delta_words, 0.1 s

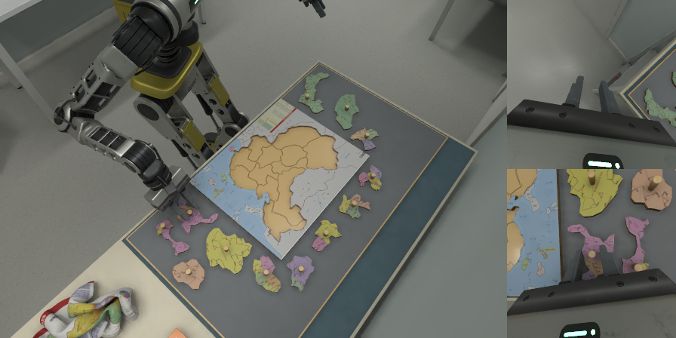R -181 881 381, 45 84 -29, -55 1 -83, 30. L 235 793 1107, 57 82 -3, -6 0 -100, 30. Base. Camera 917, -1 86 50, 100 1 0

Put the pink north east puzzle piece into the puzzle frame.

R right 2 down 3 near 2 tipaway 0 L right 0 B500500500
